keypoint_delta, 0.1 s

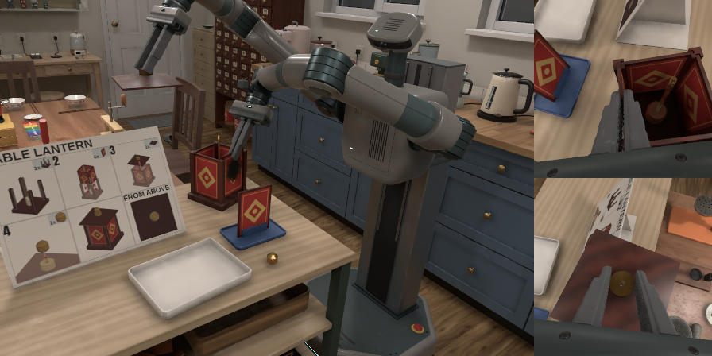R -314 205 1115, -42 82 -39, -68 0 73, 32. L -81 466 1174, -34 78 -52, -83 0 55, 4. Base. Camera 626, 2 42 91, 100 -4 0

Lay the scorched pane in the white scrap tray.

R501499500493500508507500493 L501449501503500497496500502 B500500500
